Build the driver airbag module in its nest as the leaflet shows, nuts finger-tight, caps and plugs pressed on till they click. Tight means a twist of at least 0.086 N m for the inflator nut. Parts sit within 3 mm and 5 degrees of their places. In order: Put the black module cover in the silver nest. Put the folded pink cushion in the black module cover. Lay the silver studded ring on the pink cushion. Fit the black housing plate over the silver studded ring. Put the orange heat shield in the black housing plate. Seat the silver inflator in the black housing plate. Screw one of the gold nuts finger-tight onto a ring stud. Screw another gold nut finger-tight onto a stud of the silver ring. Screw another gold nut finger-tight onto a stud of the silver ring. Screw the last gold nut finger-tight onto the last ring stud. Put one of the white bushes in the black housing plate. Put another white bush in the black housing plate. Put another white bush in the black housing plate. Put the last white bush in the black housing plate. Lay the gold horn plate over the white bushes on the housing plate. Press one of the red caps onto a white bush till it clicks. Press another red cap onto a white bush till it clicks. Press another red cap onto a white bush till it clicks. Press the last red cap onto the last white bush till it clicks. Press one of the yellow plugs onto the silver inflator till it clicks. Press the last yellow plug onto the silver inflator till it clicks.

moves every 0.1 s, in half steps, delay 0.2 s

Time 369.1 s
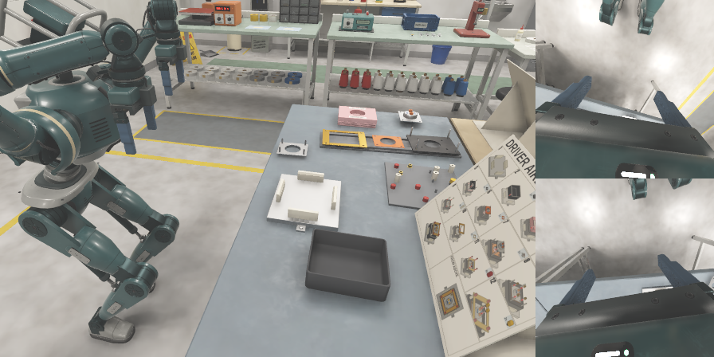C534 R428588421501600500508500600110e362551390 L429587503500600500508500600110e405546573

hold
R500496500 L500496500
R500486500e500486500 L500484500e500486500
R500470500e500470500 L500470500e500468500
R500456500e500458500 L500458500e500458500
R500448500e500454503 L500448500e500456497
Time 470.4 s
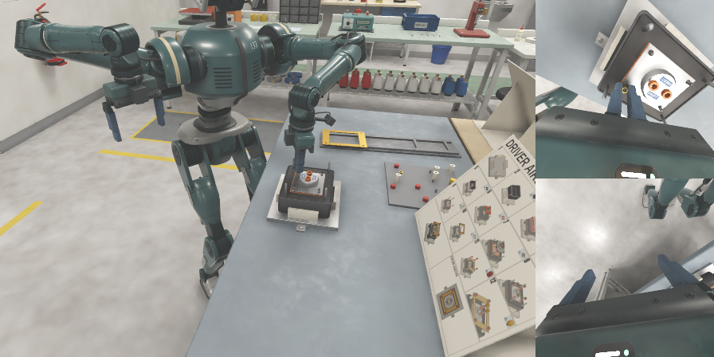C534 R419594443500600500567500574110e352547476 L522632459500600500513500401010e562561521

L500500500498616499500e502504501
L500500500498620499500
L500500500498620499500
L500500500500622500500
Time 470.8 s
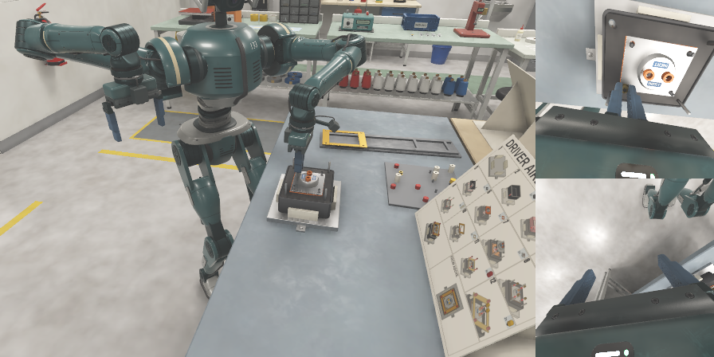C534 R419594443500600500567500574110e352547476 L522632459500600500460500409010e562562521

L502500501498622499500
L502500501498622499500
L502500501498622499500
L502500501500622500500
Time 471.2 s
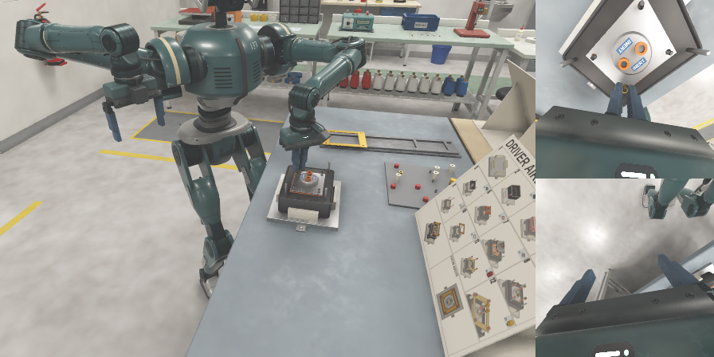C534 R419594443500600500567500574110e352547476 L522632459500600500404500472010e563564521

L502500501500622500500
L502500501498622499500
L503500500498620499500
L503500500498622499500e500500500
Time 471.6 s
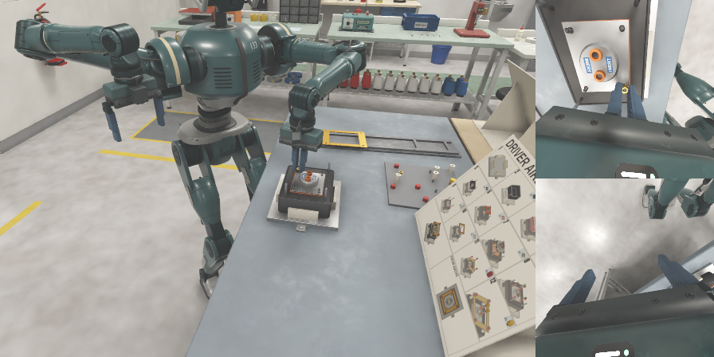C534 R419594443500600500567500574110e352547476 L522632459500600500417500556010e563567521

L503500500500622497500
L503500500500622497500
L503500500498620499500
L503500500498622499500
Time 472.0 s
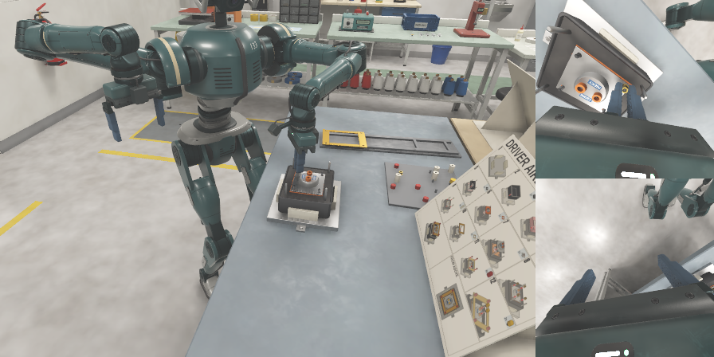C534 R419594443500600500567500574110e352547476 L522632459500600500489500599010e564567521

L503500500498622499500
L503500500498622499500
L501500498498622499500
L501500498498622499500
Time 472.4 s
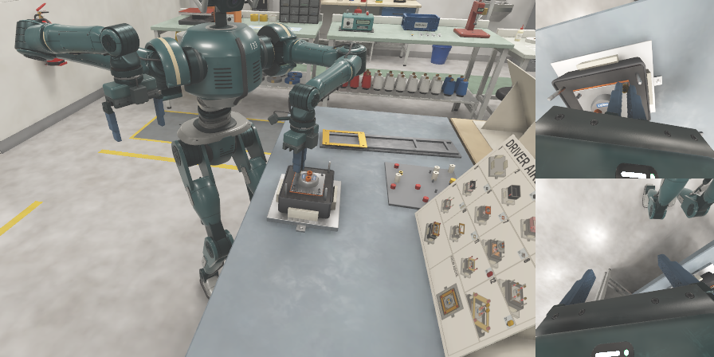C534 R419594443500600500567500574110e352547476 L522632459500600500569500572010e564569521

L501500498498622499500
L501500498498614499500e500498500
L501500498498574499500
hold
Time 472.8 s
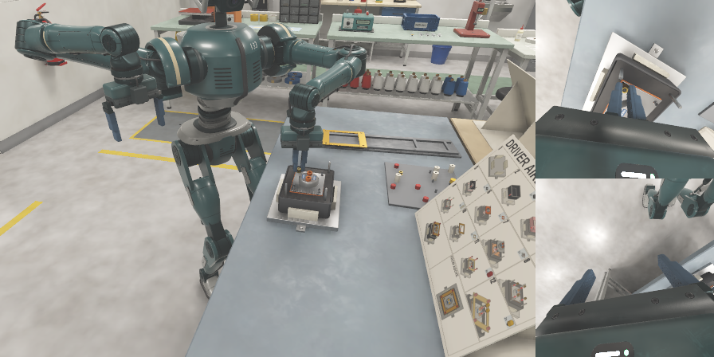C534 R419594443500600500567500574110e352547476 L522632459500600500600500494010e564571521

hold
hold
L501500498500500500510
L501500498500500500508
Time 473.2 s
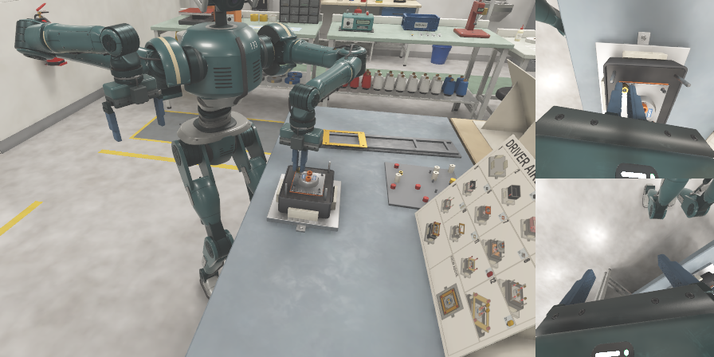C534 R419594443500600500567500574110e352547476 L522632459500600500592500462010e564570521

hold
hold
L500500500500474500500
L500500500500426500500
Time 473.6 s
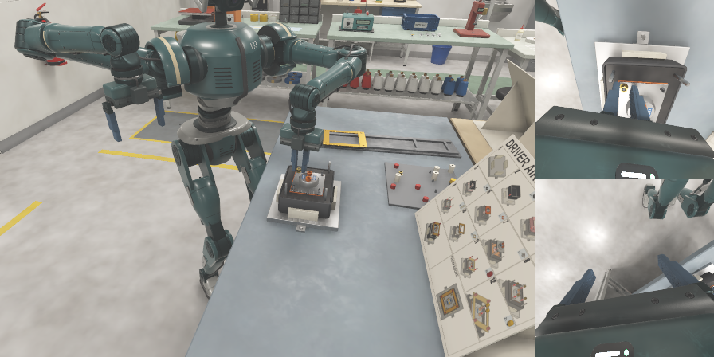C534 R419594443500600500567500574110e352547476 L522632459500600500592500462018e564570521

L500500500500392500500
L500500500500382500500
L500500500502380501500
L499500502502378501500
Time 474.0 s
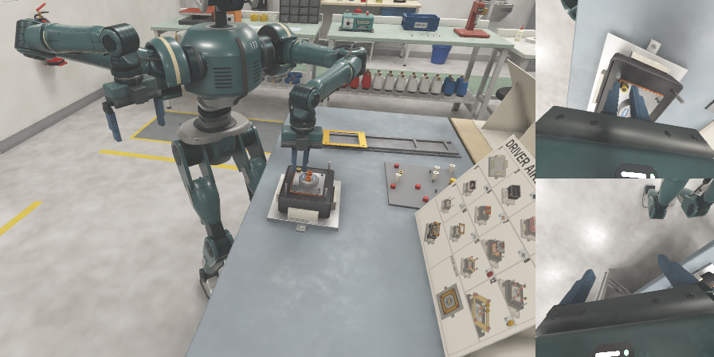C534 R419594443500600500567500574110e352547476 L522632459500600500600500505018e564570521

L500500500500378500500e498490499
L500500500500378500500
L500500500499378502500
L500500500500378503500
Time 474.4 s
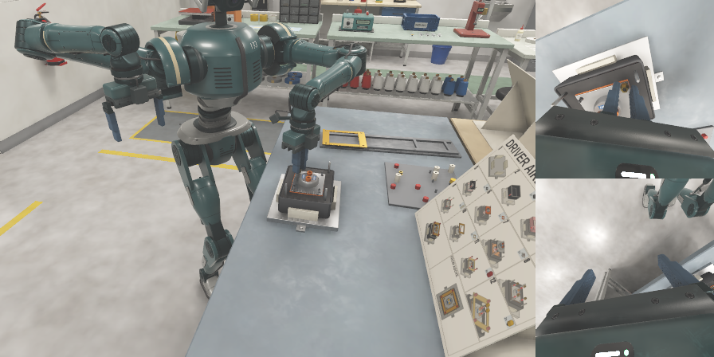C534 R419594443500600500567500574110e352547476 L522632459500600500561500579018e564569521

L500500500502378501500
L500500500502378501500
L500500500500378500500e497488498
L500498500500378500500
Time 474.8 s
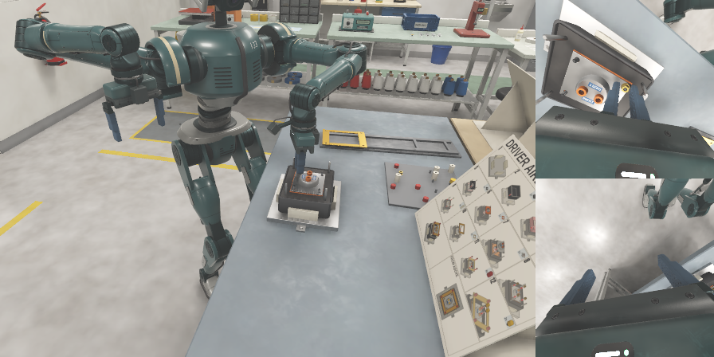C534 R419594443500600500567500574110e352547476 L522632459500600500478500598018e564568521

L497498500502378501500
L500500500502378501500
L500500500500380500500
L500500500500380500500
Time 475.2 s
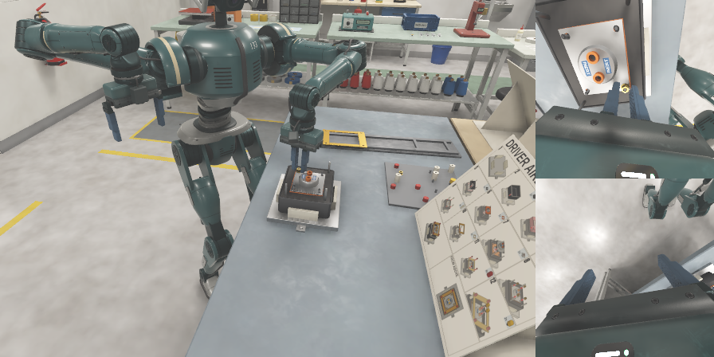C534 R419594443500600500567500574110e352547476 L522632459500600500411500546018e563566521

L500500500502380501500e497484500
L500500500502378501500
L500500500500378500500
L500500500500380500500
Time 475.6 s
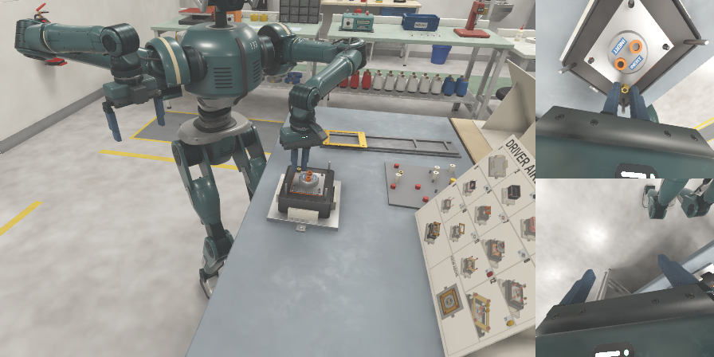C534 R419594443500600500567500574110e352547476 L522632459500600500408500462018e563564521

L500500500502380501500
L498500499502378501500
L500500500502404501500
L500500500500450500500
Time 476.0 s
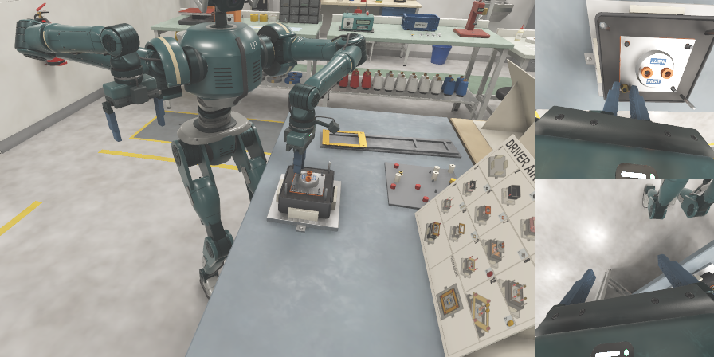C534 R419594443500600500567500574110e352547476 L522632459500600500470500405018e562562521

hold
hold
hold
L500500500500500500482
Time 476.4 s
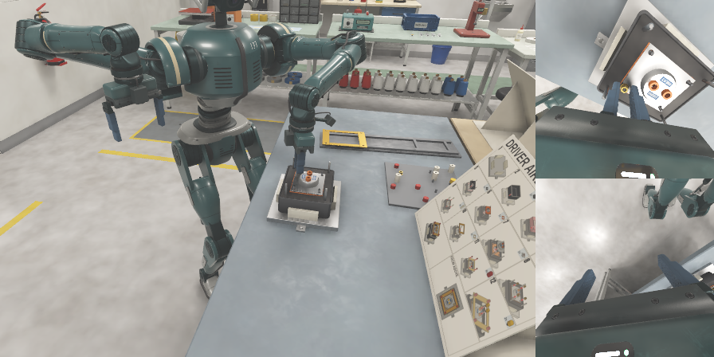C534 R419594443500600500567500574110e352547476 L522632459500600500514500401018e562561521

hold
hold
hold
hold
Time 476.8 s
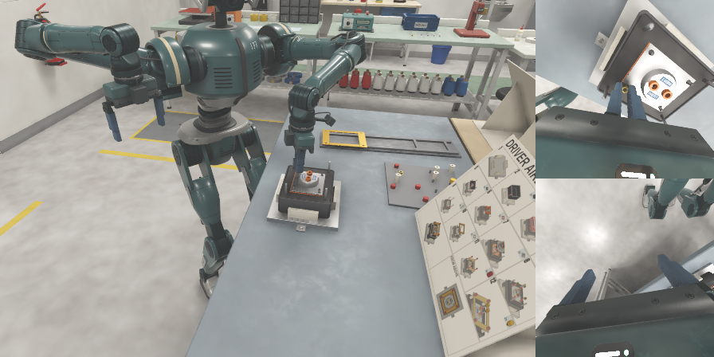C534 R419594443500600500567500574110e352547476 L522632459500600500513500401011e562561521

hold
L500500500500526500500
L500500500500572500500
L500500500498608499500
L500500500498618499500
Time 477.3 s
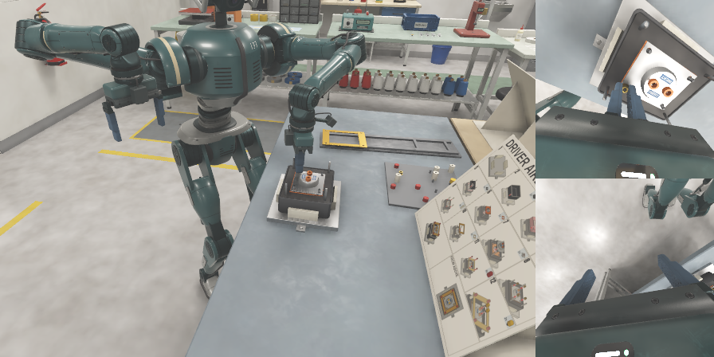C534 R419594443500600500567500574110e352547476 L522632459500600500500500400010e562561521

L500500500498622499500
L500500500500622500500
L500500500500620500500
L500500500498620499500
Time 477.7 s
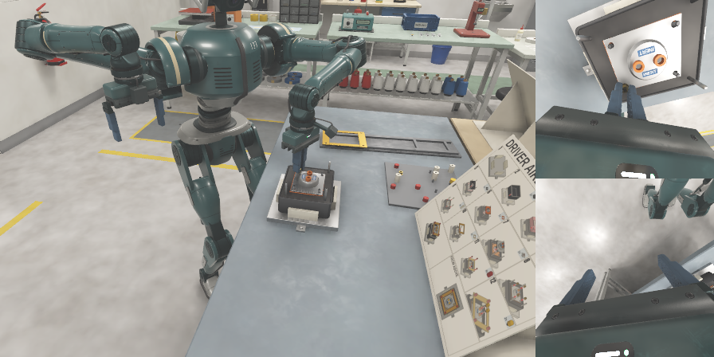C534 R419594443500600500567500574110e352547476 L522632459500600500425500434010e563564521

L501500498498622499500
L500500500498622499500e502504501
L500500500500622500500
L500500500500622500500
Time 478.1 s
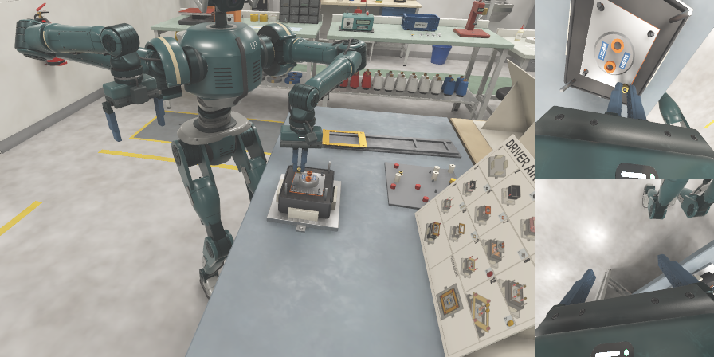C534 R419594443500600500567500574110e352547476 L522632459500600500401500515010e563566521

L500500500500620500500
L500500500500620500500
L500500500498620499500
L500500500498622499500
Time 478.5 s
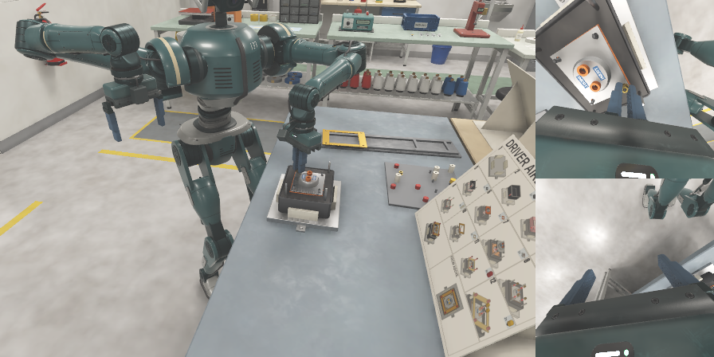C534 R419594443500600500567500574110e352547476 L522632459500600500448500585010e563567521

L500500500500622500500
L500500500500622500500e500500500
L500500500500622500500
L500500500498622499500
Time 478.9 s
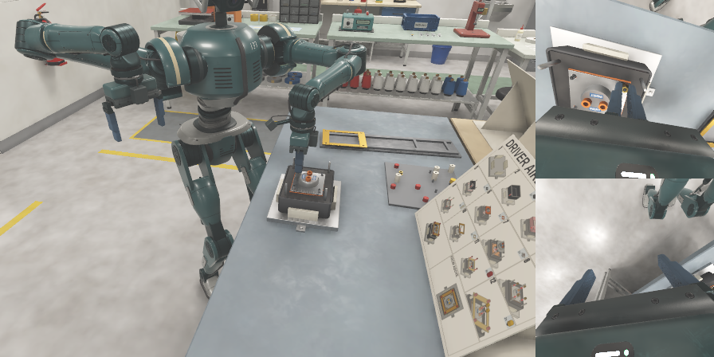C534 R419594443500600500567500574110e352547476 L522632459500600500532500595010e564569521

L500500500498622499500
L500500500500620500500
L500500500500620500500
L502500501500622500500
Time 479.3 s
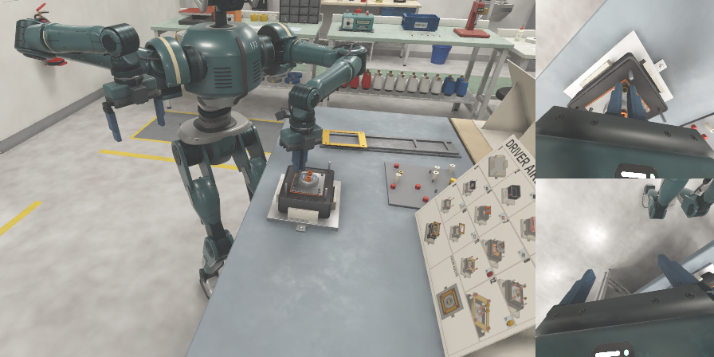C534 R419594443500600500567500574110e352547476 L522632459500600500593500536010e564569521

L502500501498596499500
L502500501498550499500
L500500500500514500500
hold
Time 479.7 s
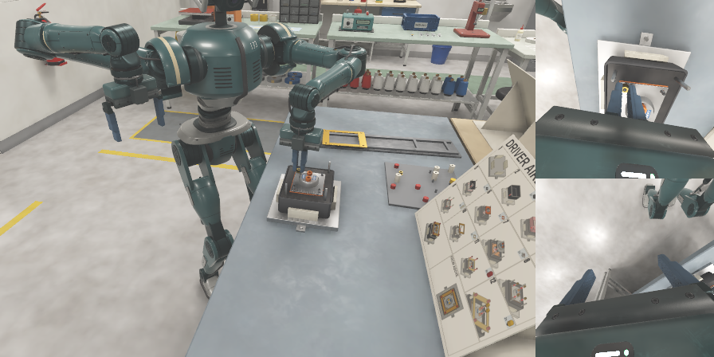C534 R419594443500600500567500574110e352547476 L522633459500600500593500464010e564571521

hold
L502500501500500500510
L502500501500500500508
hold
hold
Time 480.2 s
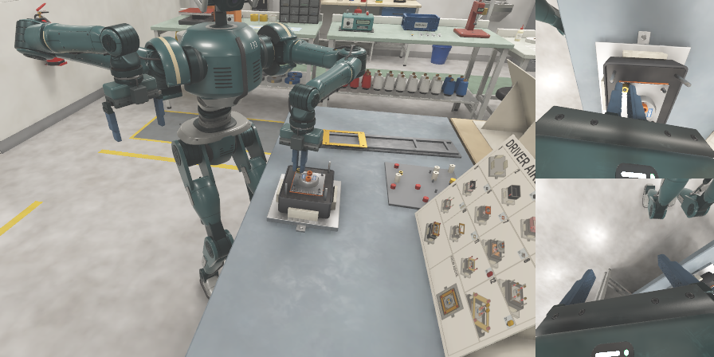C534 R419594443500600500567500574110e352547476 L522633459500600500592500462013e564571521

L498500499500492500500
L498500499500452500500
L500500500500408500500
L500500500502382501500e498492499
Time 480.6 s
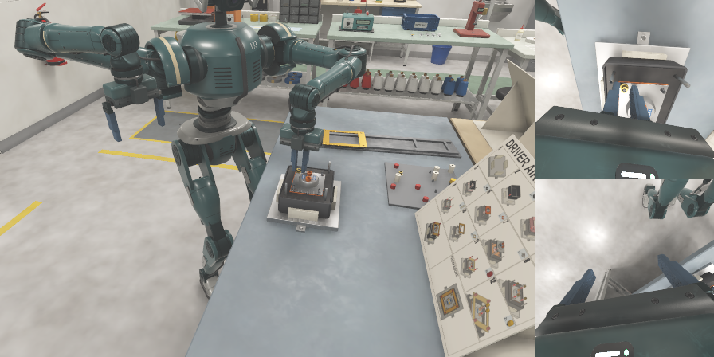C534 R419594443500600500567500574110e352547476 L522633459500600500593500464018e564571521

L500500500502378501500
L500500500502378501500
L500500500500380500500
L500500500500378500500
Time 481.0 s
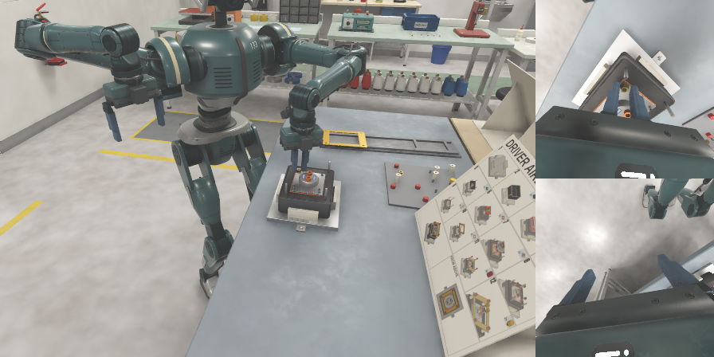C534 R419594443500600500567500574110e352547476 L522633459500600500593500537018e564570521

L500500500500378500500
L500500500500378503500e498488499
L500500500500378503500
L500500500500378500500
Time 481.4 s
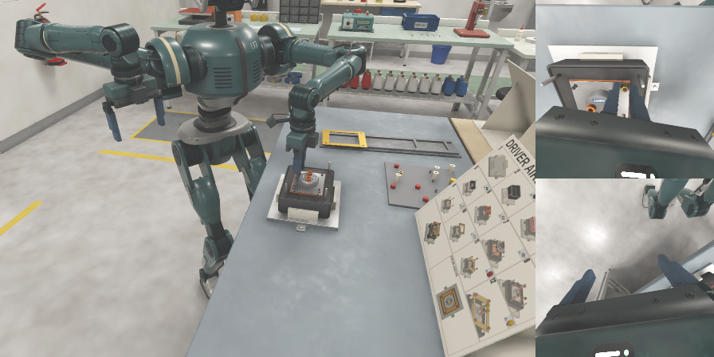C534 R419594443500600500567500574110e352547476 L522633459500600500532500595018e564569521

L500500500500378500500
L500500500500378500500
L500500500502378501500
L500500500502380501500
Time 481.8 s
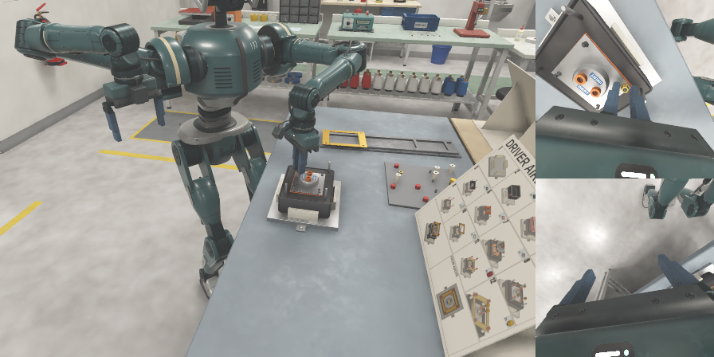C534 R419594443500600500567500574110e352547476 L522633459500600500448500585018e563567521

L500500500500378500500
L500500500500378500500
L500500500502378501500
L500500500502378501500e497484500
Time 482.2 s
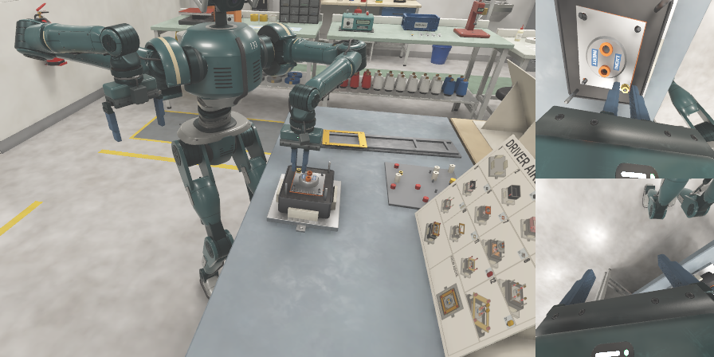C534 R419594443500600500567500574110e352547476 L522633459500600500401500515018e563566521

L500500500500380500500
L498500499500380500500
L499500502502378501500
L500500500502378501500
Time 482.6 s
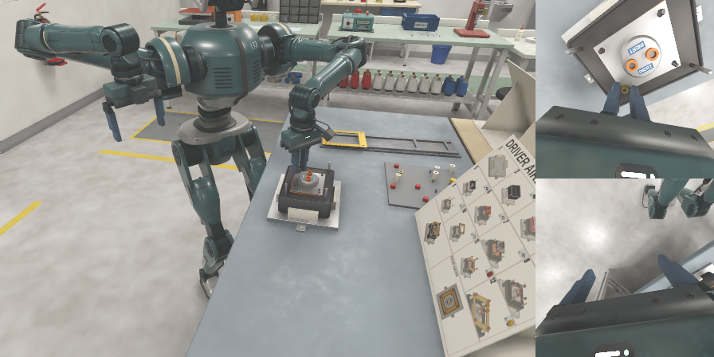C534 R419594443500600500567500574110e352547476 L522633459500600500425500434018e563563521

L500500500500386500500
L500500500500428500500
L500500500500470500500
hold
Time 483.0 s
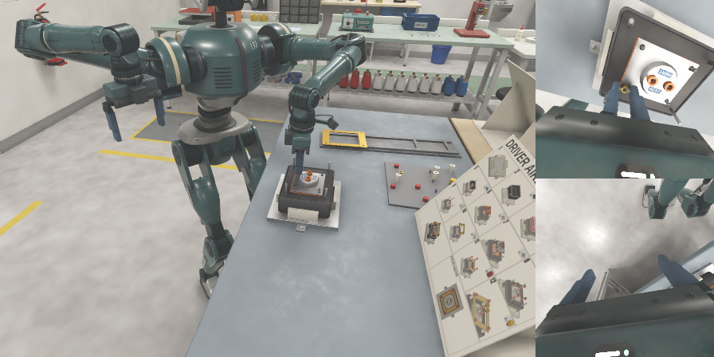C534 R419594443500600500567500574110e352547476 L522633459500600500500500400018e562562521

hold
L500500500500502500482
hold
hold
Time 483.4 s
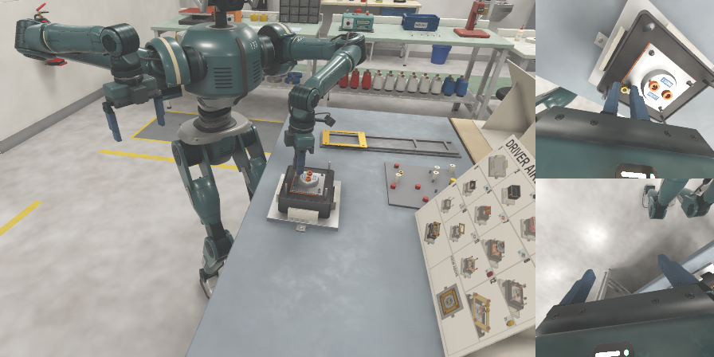C534 R419594443500600500567500574110e352547476 L522633459500600500514500401018e562561521

hold
L500500500500508500500
L500500500500548500500
L500500500500592500500
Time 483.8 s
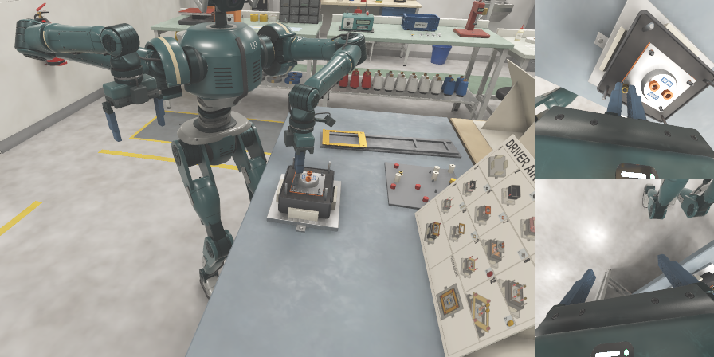C534 R419594443500600500567500574110e352547476 L522633459500600500513500401010e562561521

L500500500500616500500
L500500500498620499500
L500500500498620499500
L500500500498622499500
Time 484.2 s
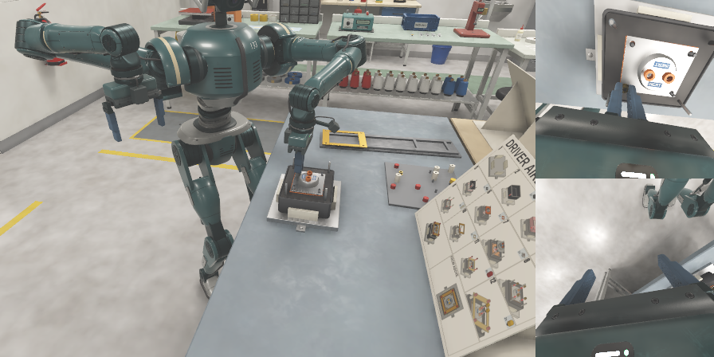C534 R419594443500600500567500574110e352547476 L522633459500600500460500409010e562563521

L500500500500622500500
L500500500498622499500
L500500500498622499500
L500500500500620500500e500500500
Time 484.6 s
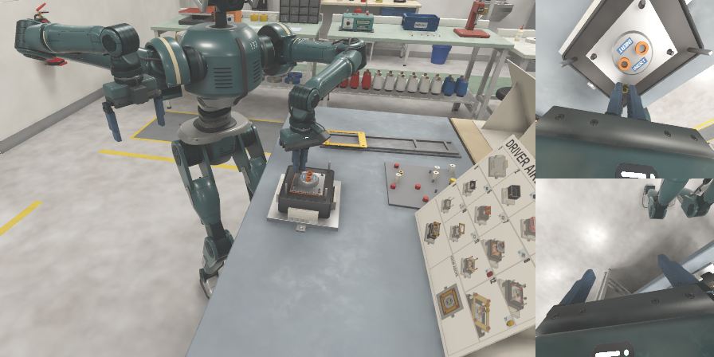C534 R419594443500600500567500574110e352547476 L522633459500600500404500472010e563566521

L500500500500622500500
L500500500498622499500
L500500500498622499500
L500498500498620499500
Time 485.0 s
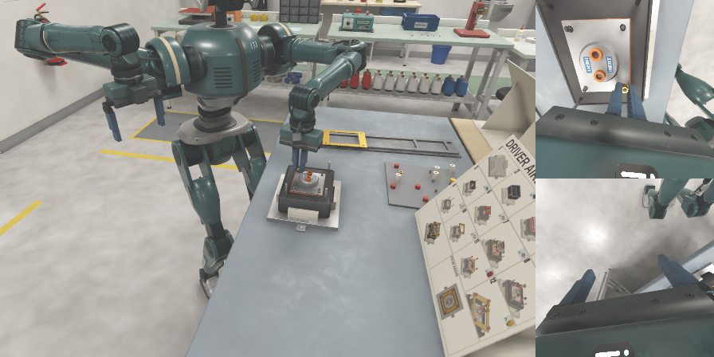C534 R419594443500600500567500574110e352547476 L522633459500600500417500555010e563566521

L500498500500620500500
L500500500500622500500
L500500500498620499500
L500500500498622499500
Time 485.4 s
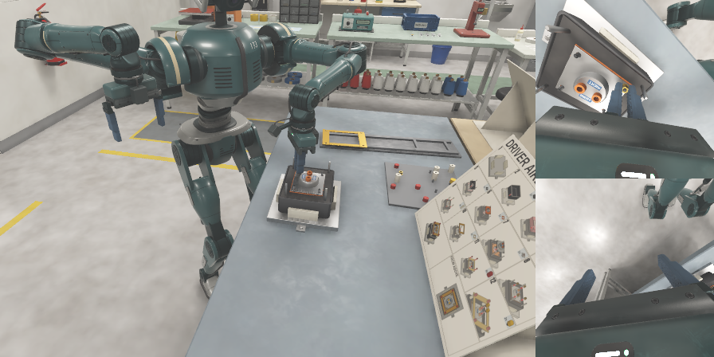C534 R419594443500600500567500574110e352547476 L522633459500600500489500599010e564568521

L500500500498622499500
L500498500500620500500
L500498500500622500500
L500500500498622499500
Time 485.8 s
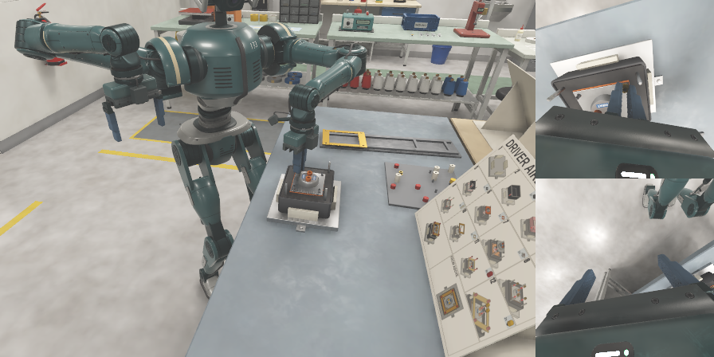C534 R419594443500600500567500574110e352547476 L522633459500600500569500572010e564570521

L500500500498622499500
L500500500498612499500
L500500500500572500500e498492499
L500498500500530500500
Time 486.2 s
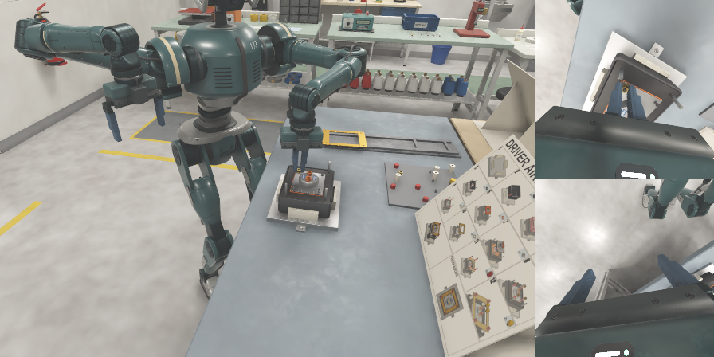C534 R419594443500600500567500574110e352547476 L522633459500600500600500493010e564571521

hold
hold
hold
hold
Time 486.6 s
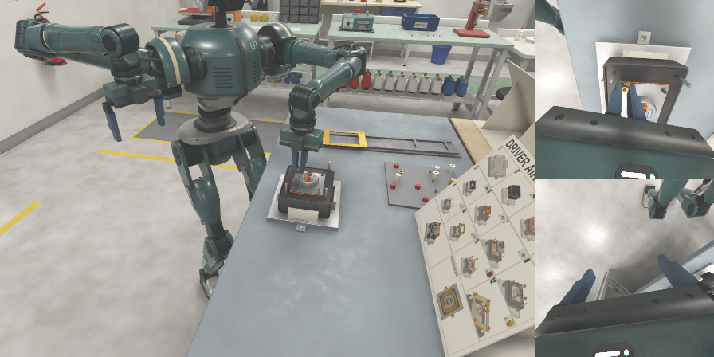C534 R419594443500600500567500574110e352547476 L522633459499600500592501462010e564570521

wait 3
L500498500500500500510
L500498500500500500508
hold
hold
L502500501500474500500
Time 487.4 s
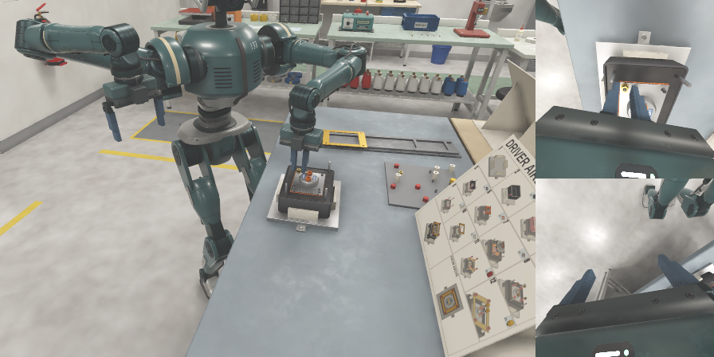C534 R419594443500600500567500574110e352547476 L522633459499600500592500462018e564570521

L500500500500428500500
L500500500500392500500
L499500502502380501500
L499500502502378501500
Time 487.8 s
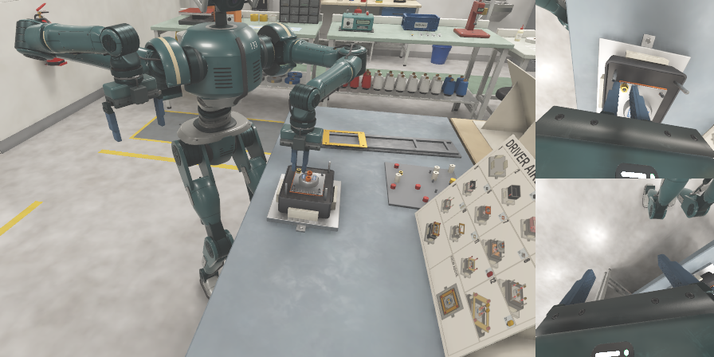C534 R419594443500600500567500574110e352547476 L522633459500600500599500484018e564570521

L500500500502378501500
L500500500500378500500
L500500500500378500500
L500500500502380501500
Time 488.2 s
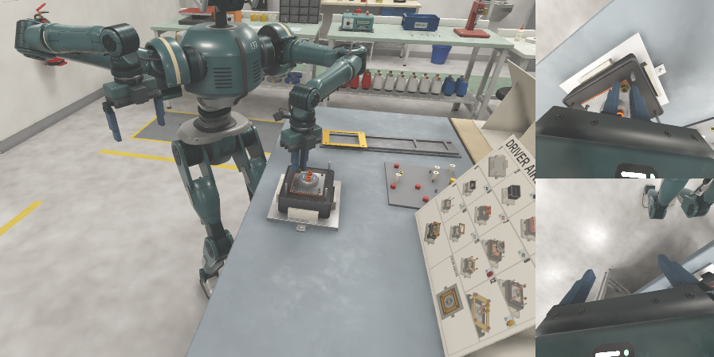C534 R419594443500600500567500574110e352547476 L522633459500600500577500564018e564569521

L500500500502378501500
L500500500500378500500
L500500500500380500500e497486498
L500500500502378501500
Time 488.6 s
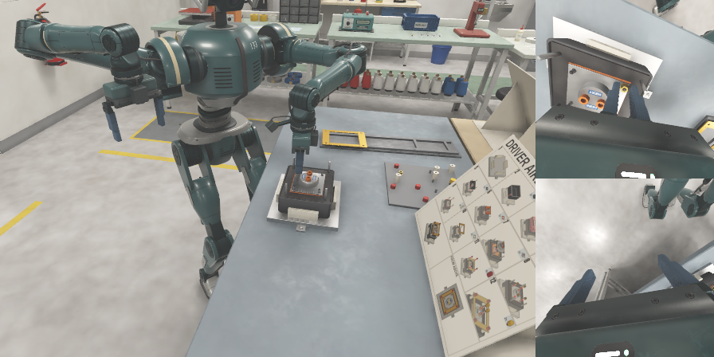C534 R419594443500600500567500574110e352547476 L522632459500600500511500599018e564568521

L498500499502378501500
L500502500500380500500
L500500500500378500500
L500498500500378500500
